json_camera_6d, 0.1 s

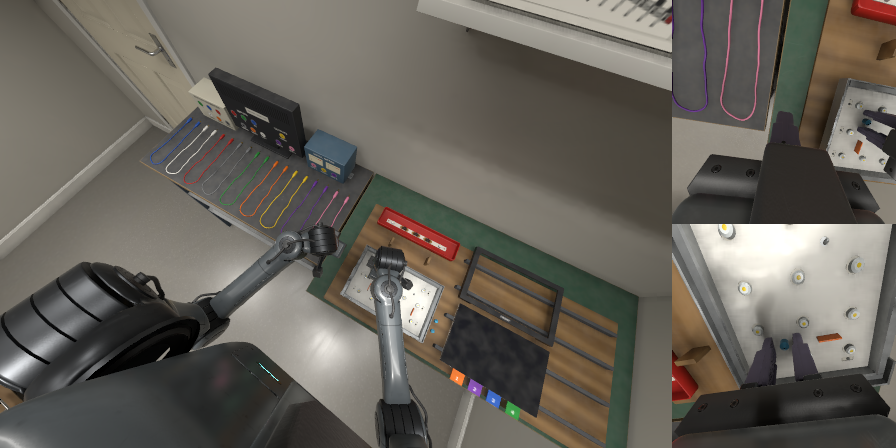R 146 174 807, 0 36 93, -50 81 -31, 25. L -9 74 774, 12 15 98, 87 46 -18, 0. Base. Camera 868, 0 -36 -93
{"right": {"position": [0.146, 0.174, 0.807], "rotation": [0.867, 0.465, -0.179, -0.498, 0.809, -0.312], "gripper": 0.025}, "left": {"position": [-0.009, 0.074, 0.774], "rotation": [0.482, -0.873, 0.071, 0.867, 0.465, -0.178], "gripper": 0.000}, "base": [0.000, 0.000, 0.000]}

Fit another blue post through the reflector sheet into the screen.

{"right": {"position": [0.146, 0.171, 0.799], "rotation": [0.868, 0.464, -0.178, -0.497, 0.810, -0.311], "gripper": 0.025}, "left": {"position": [-0.009, 0.074, 0.774], "rotation": [0.483, -0.873, 0.071, 0.867, 0.465, -0.178], "gripper": 0.000}, "base": [0.000, 0.000, 0.000]}
